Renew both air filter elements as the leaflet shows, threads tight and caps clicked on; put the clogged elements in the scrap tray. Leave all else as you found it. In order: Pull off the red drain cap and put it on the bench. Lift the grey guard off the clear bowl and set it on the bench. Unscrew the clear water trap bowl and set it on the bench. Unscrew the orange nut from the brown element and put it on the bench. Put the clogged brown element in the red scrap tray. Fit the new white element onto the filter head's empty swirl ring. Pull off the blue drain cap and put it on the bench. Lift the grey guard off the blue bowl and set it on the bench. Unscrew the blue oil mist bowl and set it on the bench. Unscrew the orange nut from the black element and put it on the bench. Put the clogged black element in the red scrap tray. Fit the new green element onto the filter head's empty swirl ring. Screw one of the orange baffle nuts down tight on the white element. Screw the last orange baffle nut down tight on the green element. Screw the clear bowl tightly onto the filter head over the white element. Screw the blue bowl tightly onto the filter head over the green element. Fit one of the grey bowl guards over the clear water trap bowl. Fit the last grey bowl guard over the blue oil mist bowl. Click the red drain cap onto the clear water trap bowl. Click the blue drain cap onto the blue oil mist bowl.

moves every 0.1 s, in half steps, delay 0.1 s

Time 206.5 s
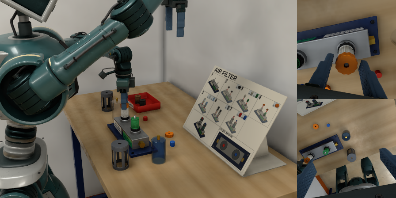C521 R514546531499600500525500403110e486525470 L468633588500600500480500598044e415578641

L500500500500386500500
L500500500500388500500
L500500500500392500500
L500500500500408500500
L500500500500436500460e502496500
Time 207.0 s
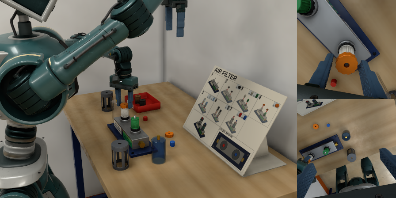C521 R514546531499600500525500403110e486524469 L468633588500600500405500532044e415579641

L500500500500488500460
L500500500500542500460
L500500500500582500464
L500500500500606500500
L500500500500614500500
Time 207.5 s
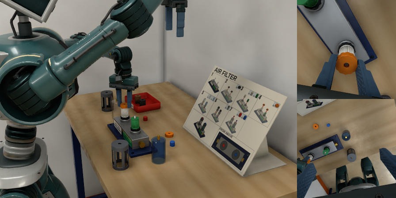C521 R514546531499600500525500403110e486525470 L468633588500600500422500563032e415578641

L500500500500616500500
L500500500500614500500e502492500
L500500500500614500500
L500500500500616500500
L500500500500616500500
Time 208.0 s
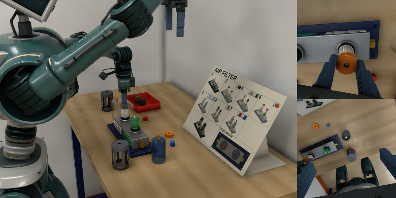C521 R514546531500600500525500403110e486525470 L468633588500600500510500600032e415577641

L500500500500614500500
L500500500500614500500
L500500500500614500500e500488502
L500500500500614500500
L500500500500616500500
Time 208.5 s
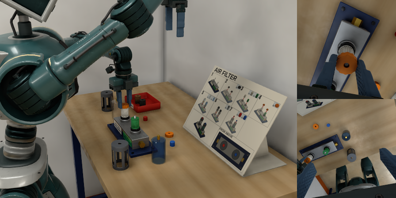C521 R514546530499600500525500403110e486525470 L468633588500600500596500527032e415576642

L500500500500616500500
L500500500500616500500
L500500500500616500500
L500500500500614500500
L500500500500610500500
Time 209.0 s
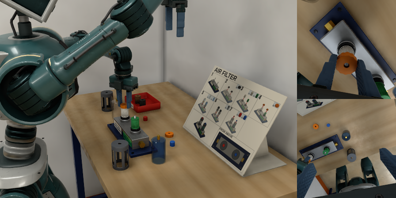C521 R514546531499600500525500403110e486525470 L468633588500600500568500426032e415576642

L502500500500594502500e502494502
L502500500500574502500
L502500500500558500500
L502500500500548500500
L500500500500528500500
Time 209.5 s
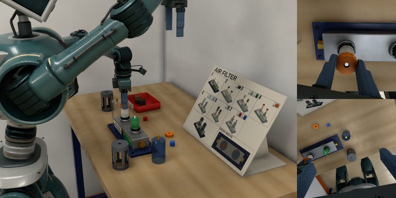C521 R514546531500600500525500403110e486525470 L468633588500600500508500400032e415575642

hold
hold
L502500500500504500516
hold
hold
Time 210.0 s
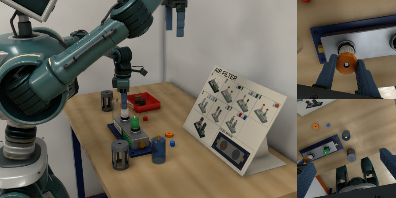C521 R514546531499600500525500403110e486525469 L468633588500600500503500400040e415575642

L500500500500500500500
L498498500500496500500
L498486500500474500500
L502474500500446500500
L514468498500420500500
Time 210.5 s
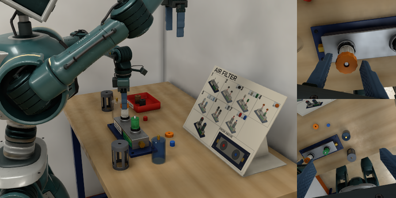C521 R514546531499600500525500403110e486525470 L468630588500600500523500403048e415575642

L530470496500400500517e529488492
L557488490500390500500
L583512485500388500500
L596532481500388500500
L599542482500388500500
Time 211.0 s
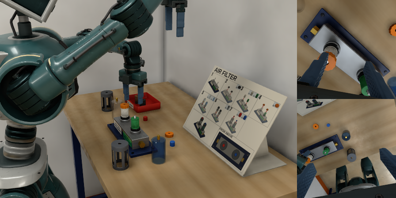C521 R514546531500600500525500403110e486525470 L485630585499600500595500469065e430576636

L597550483500388500500
L593558483502388498500
L585564484502388498500
L573564486500388498500e548526453
L553556491500388498500e533528461
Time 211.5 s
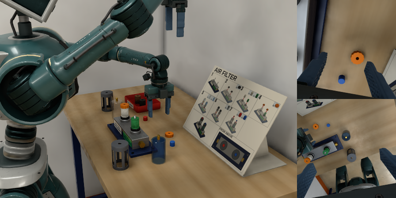C521 R514546531500600500525500403110e486525470 L509645580499600499573501568065e448584622

L536546495502392498500e518530471
L518536498502410498500e510522483
L506522499502434498500
L500510500500462500500
hold
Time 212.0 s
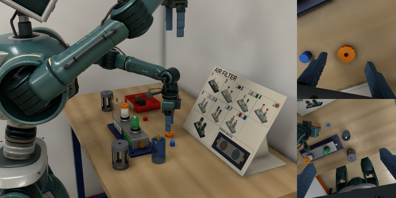C521 R514546531499600500525500403110e486525470 L514653580499600500511500599065e450589618

hold
hold
L500512502500500498487
L500522500
L500532500
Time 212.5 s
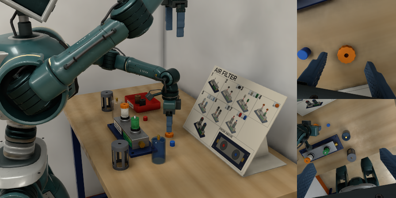C521 R514546531500600500525500403110e486525470 L514656580500600500508500600052e450590618

L500538498
L500530500
L500518500
L500508500
hold
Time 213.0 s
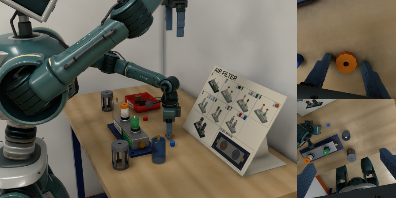C521 R514546531500600500525500403110e486525470 L514662580500600499508501600052e450593616

hold
L500500500500500500460
L500500500500500500460
L500500500500500500460
L500498500500500500460
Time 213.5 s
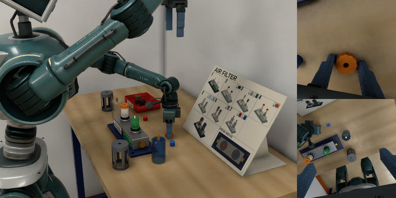C521 R514546531499600500525500403110e486525470 L514662580500600499508501600034e450593616

hold
hold
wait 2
L500488500500482500500
L497470496500462500500
L482448488500444500500
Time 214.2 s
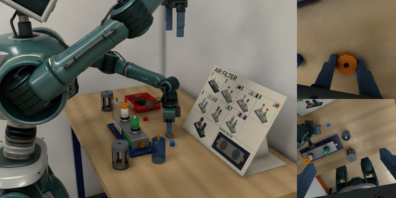C521 R514546531499600500525500403110e486525470 L514660580500600499498501600034e450592617

L463432481500432502500
L446422473500426502500
L435422465500424502500
L426426460500424502500
L424432458500424502500
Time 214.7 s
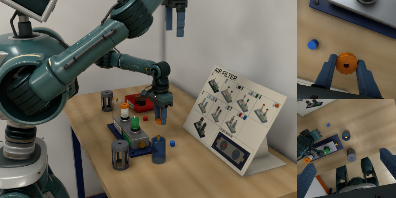C521 R514546531499600500525500403110e486525470 L501641572500600500437500578034e445588624

L422440458500424502500
L426450460500424502500
L439468466500424502500
L454486476498426500500
L474502485498438500500
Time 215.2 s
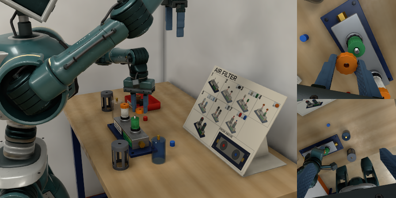C521 R514546530499600500525500403110e486525470 L481627562501600500401501510034e443588625

L489512493500454502500e498502502
L498510498500476502500
L500502500500492500500
L500500500
hold
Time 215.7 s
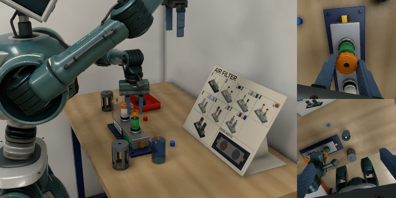C521 R514546531499600500525500403110e486525470 L480629561500600500401500488034e443588625

hold
L502504500
L502508500
L500510500
L500510500
L500510500
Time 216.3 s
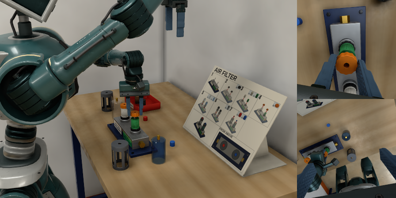C521 R514546531499600500525500403110e486525470 L480631561500600500401500489034e443589625

L500510500
L500510500
L500510500
L500514500
L500500500
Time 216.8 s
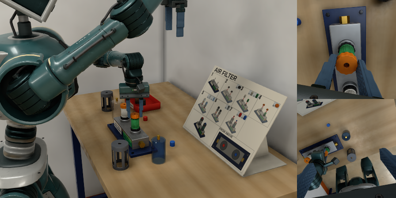C521 R514546530500600500525500403110e486525470 L480632561500600500401500488034e443589625

hold
hold
hold
hold
hold
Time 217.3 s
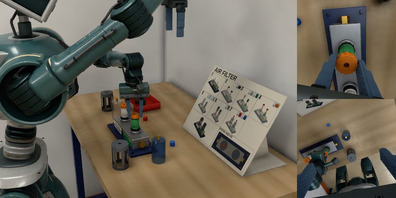C521 R514546531499600500525500403110e486525470 L480632561500600500401500489034e443589625

L500500500500526500500
L500500500500556500500
L500500500500582500500
L500500500500602500500
L500500500500612500500
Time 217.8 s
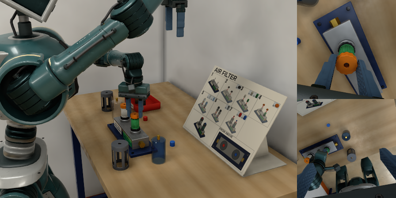C521 R514546531499600500525500403110e486525470 L480632561500600500417500555034e443588625

L500500500500612500500
L500500502500612500500
L500500502500614500500
L500500502500614500500
L500500502500612500500
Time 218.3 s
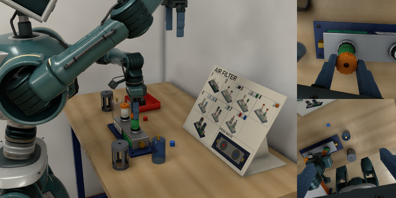C521 R514546530499600500525500403110e486525470 L480632561500600500509500600034e443585626

L500500502500612500500e502484502
L500500502500614500500
L500500502500614500500
L500500502500612500500
L500500502500612500500
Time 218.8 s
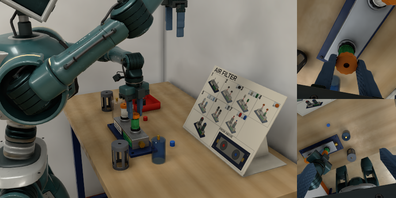C521 R514546530499600500525500403110e486525470 L480632561500600500587501549034e444582626

L500502502500614500500
L500502502500612500500
L500502502500612500500
L500502502500612500500e500488502
L500502502500614500500
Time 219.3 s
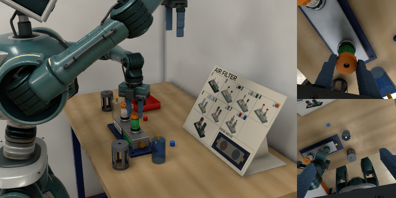C521 R514546530500600500525500403110e486524469 L480632561500600500578500438034e444580627

L500502502500614500500
L500502502500614500500
L500502502500614500500
L500502502500614500500
L500502502500612500500
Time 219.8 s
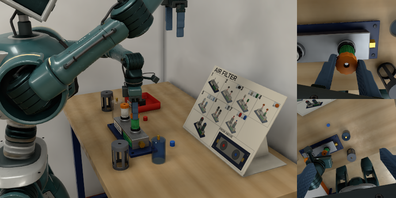C521 R514546530499600500525500403110e486524469 L480632561500600500482500402034e444578627

L500502502500610500500
L500502502500592500500
L500502502500564500514
L500502502500510500511e500490502
L502500500500458500500e500496502
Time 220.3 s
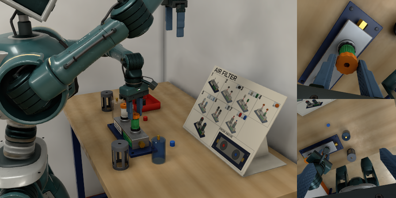C521 R514546531499600500525500403110e486525470 L480633561500600500437500422045e444576627

L500498498500418500500
L500500498500394500500
L500500500500386500500
L500500500500386500500
L500500500500384498500
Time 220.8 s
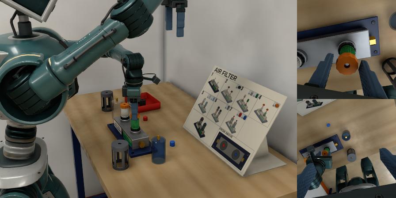C521 R514546531500600500525500403110e486525470 L480632561500600500532500405045e444578627

L500500500500384498500
L500500500500384500500e500502500
L500500500500384500500
L500500500500384500500
L500500500498384500500
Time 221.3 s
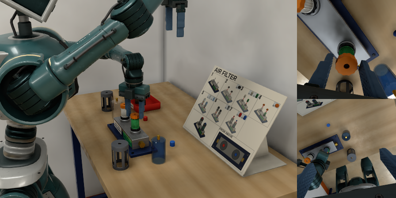C521 R514546530499600500525500403110e486525470 L480632561500600500597500475045e444580627

L500500500500384500500
L500500500500384500500
L500500498500386500500
L500500500500386500500
L500500500500384500500e498506500
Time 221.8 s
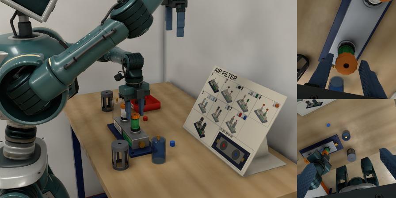C521 R514546531499600500525500403110e486525470 L480632561500600500557501582045e443583626

L500500500500384500500
L500500500500384500500
L500502500500388500500
L500500500500408500500
L500500500500436500460
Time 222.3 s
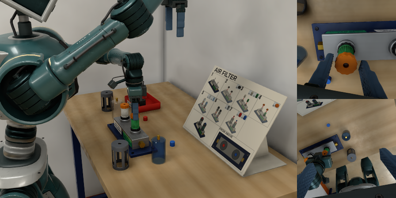C521 R514546531499600500525500403110e486525470 L480632561500600499469501595045e443586626

L500500500502488500460
L500500500502542500460
L500500502500582500465
L500500502500606500500e502484502
L500500502500614500500
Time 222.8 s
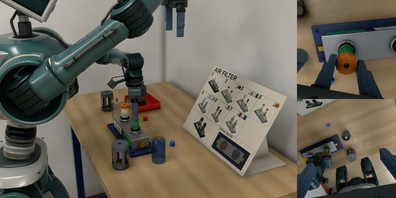C521 R514546530500600500525500403110e486525469 L480632561500600500523500597034e443585626

L500500502500616500500
L500500502500616500500
L500500502500616500500
L500500502500616500500
L500500502500616500500
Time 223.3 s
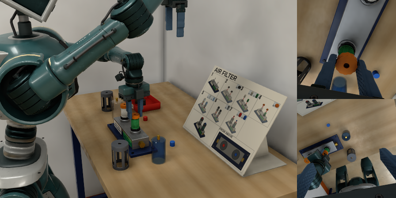C521 R514546530499600500525500403110e486525469 L480633561500600499597500523034e443582627

L500500502500614500500
L500500502500616500500e502484502
L500500502500614500500
L500500502500614500500
L500500502500616500500
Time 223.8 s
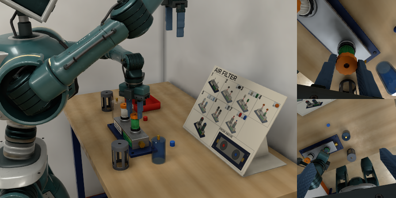C521 R514546530499600500525500403110e486525470 L480633561499600500573500432034e444579627

L500500502500616500500
L500500502500616500500
L500500502500616500500
L500500502500614500500
L500500502500612500500
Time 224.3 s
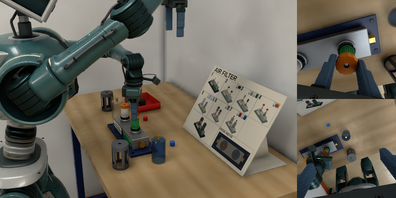C521 R514546530500600500525500403110e486525470 L480633561500600500472500404034e444578627

L500500502500594500500e500486502
L500500502500570500500
L500500502500538500500
hold
L500500502500502500500
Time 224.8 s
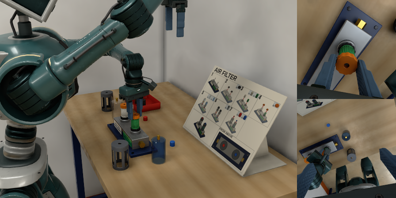C521 R514546530499600500525500403110e486525470 L480633561500600500427500432034e444576627

hold
hold
L500500502500472500515
L500500502500444500511
L500500500500418500500
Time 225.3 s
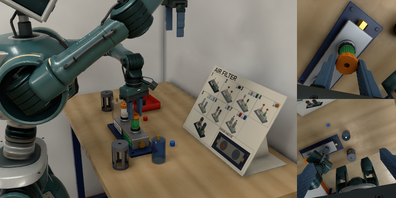C521 R514546531499600500525500403110e486525470 L480633561500600500448500415045e444576627

L500500500500400500500
L500500500500392500500
L500500500500392500500
L500500500500392498500
L500500498500392500500
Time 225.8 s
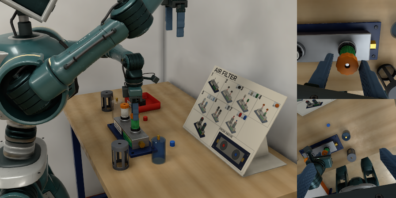C521 R514546531499600500525500403110e486525470 L480633561500600500545500411045e444579627

L500500500500392500500e500502500
L500500500500390500500
L500500500500390500500
L500500500500392500500
L500500500500392498500
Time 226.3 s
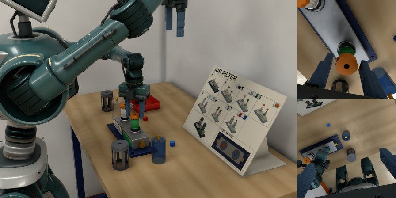C521 R514546531499600500525500403110e486525470 L480633561500600500600500494045e444580627

L500500500500392498500
L500500500500392500500
L500500500500390500500
L500500500500390500500e500504498
L500500500500392500500
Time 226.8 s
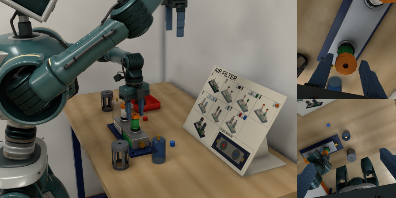C521 R514546531500600500525500403110e486524469 L480632561500600500556500583045e443583626

L500500500500392500500
L500502498500392500500
L500500500500392500500
L500500500500390500500
L500500500500390500500
